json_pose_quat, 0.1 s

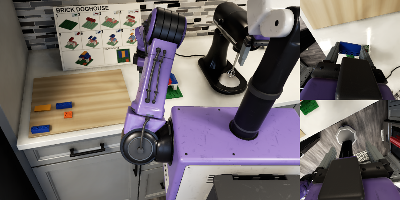R 361 -149 326, 0 0 -100, 0 -100 0, 94. L 525 220 105, -1 0 -100, 99 -15 -1, 63. Base. Camera -325 270 795, 72 -7 -69, -4 -100 7
{"right": {"position": [0.361, -0.149, 0.326], "rotation": [0.000, 1.000, 0.000, 0.001], "gripper": 0.094}, "left": {"position": [0.525, 0.220, 0.105], "rotation": [0.005, -0.758, -0.652, 0.002], "gripper": 0.063}, "base": [0.000, 0.000, 0.000]}

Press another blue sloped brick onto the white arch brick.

{"left": {"position": [0.560, 0.170, 0.104], "rotation": [-0.001, -0.682, -0.731, -0.001], "gripper": 0.053}}
